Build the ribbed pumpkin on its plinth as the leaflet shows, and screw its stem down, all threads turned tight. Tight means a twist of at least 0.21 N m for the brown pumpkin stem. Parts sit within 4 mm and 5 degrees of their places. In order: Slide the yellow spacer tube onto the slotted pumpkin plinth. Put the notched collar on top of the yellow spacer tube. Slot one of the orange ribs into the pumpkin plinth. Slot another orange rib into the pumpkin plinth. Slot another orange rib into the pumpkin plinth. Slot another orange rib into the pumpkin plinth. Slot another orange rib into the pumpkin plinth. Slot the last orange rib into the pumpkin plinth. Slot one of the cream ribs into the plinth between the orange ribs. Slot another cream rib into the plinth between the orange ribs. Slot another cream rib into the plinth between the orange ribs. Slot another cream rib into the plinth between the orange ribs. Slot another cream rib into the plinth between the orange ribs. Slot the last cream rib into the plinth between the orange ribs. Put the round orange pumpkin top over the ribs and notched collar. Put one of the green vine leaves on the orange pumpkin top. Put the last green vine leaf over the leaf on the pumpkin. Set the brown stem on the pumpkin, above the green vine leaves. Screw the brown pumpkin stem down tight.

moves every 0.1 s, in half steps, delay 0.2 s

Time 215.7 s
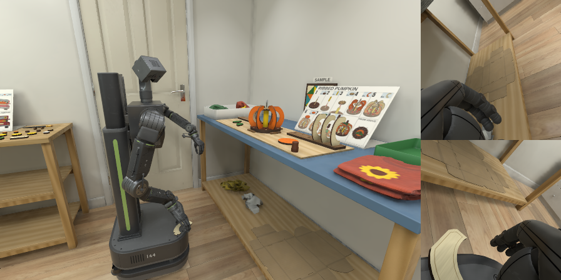C517 R459707492504600497587495450081t513490603i518587605m504588605r490590602l477585587e411615453 L477627597500600500428500569018t513476604i520445606m506446605r492466555l482467550e402549641

R525500486
R520500487
R514498492
hold
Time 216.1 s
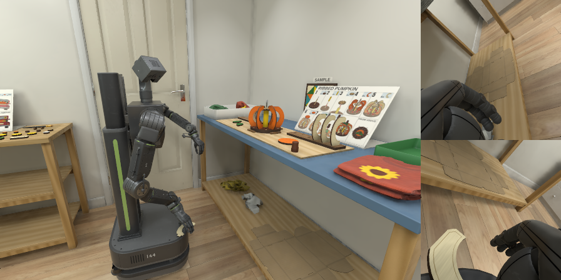C517 R463707490504600497587495450081t513490603i518587605m504588605r490590602l477585587e413615452 L477627597500600500428500569018t513476604i520445606m506446605r492466555l482467550e402549641

R502500499
hold
hold
R497484500
R498468497502500503500
